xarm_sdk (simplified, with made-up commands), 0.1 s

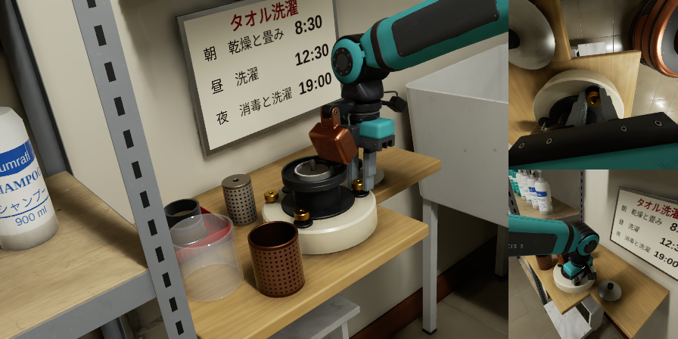R 659 -6 73, 0 14 -99, -100 -4 0, 24. Camera 59 667 518, 74 -54 -40, -64 -75 -16
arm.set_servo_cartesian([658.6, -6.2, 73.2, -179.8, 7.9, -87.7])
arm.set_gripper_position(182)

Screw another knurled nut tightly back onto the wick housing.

arm.set_servo_cartesian([655.3, -5.3, 73.3, -179.9, 7.9, -120.3])
arm.set_gripper_position(122)
